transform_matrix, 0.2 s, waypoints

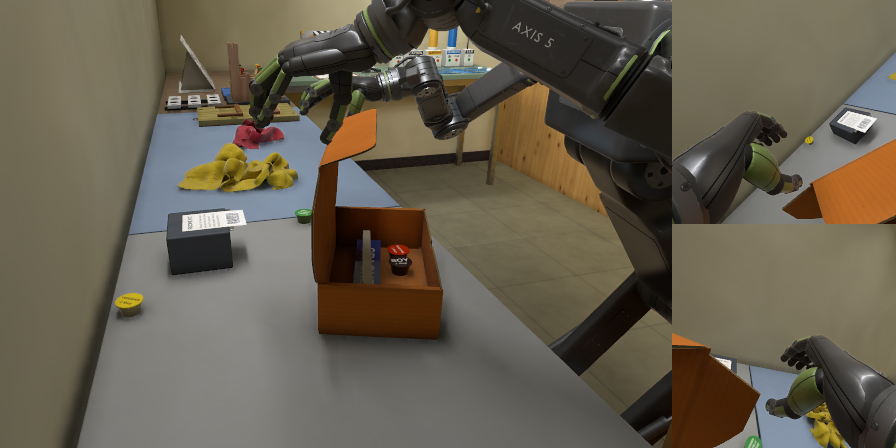R 567 -113 231, 63 15 -77, 78 -19 60, 63, tips 15 8 125, 21 86 125, 4 86 125, -12 87 122, -28 88 109. L 602 269 314, 28 -20 -94, -94 14 -31, 62, tips 15 -8 125, 21 -86 126, 4 -85 125, -12 -87 122, -26 -83 111. Base. Camera 583 891 454, -4 -91 -41, -100 5 0
right matrix: 0.059 0.777 0.626 0.567 0.971 -0.190 0.145 -0.113 0.232 0.600 -0.766 0.231; gripper: 0.063; thumb: 0.015 0.008 0.125; index: 0.021 0.086 0.125; middle: 0.004 0.086 0.125; ring: -0.012 0.087 0.122; little: -0.028 0.088 0.109
left matrix: -0.198 -0.940 0.279 0.602 -0.968 0.143 -0.205 0.269 0.153 -0.311 -0.938 0.314; gripper: 0.062; thumb: 0.015 -0.008 0.125; index: 0.021 -0.086 0.126; middle: 0.004 -0.085 0.125; ring: -0.012 -0.087 0.122; little: -0.026 -0.083 0.111
base: 0.000 0.000 0.000

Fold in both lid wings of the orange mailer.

right matrix: 0.037 0.810 0.585 0.580 0.966 -0.178 0.187 -0.104 0.256 0.558 -0.789 0.227; gripper: 0.062; little: -0.028 0.089 0.109
left matrix: -0.199 -0.912 0.358 0.634 -0.963 0.114 -0.245 0.305 0.183 -0.394 -0.901 0.294; middle: 0.004 -0.086 0.125; ring: -0.013 -0.086 0.122; little: -0.027 -0.087 0.110
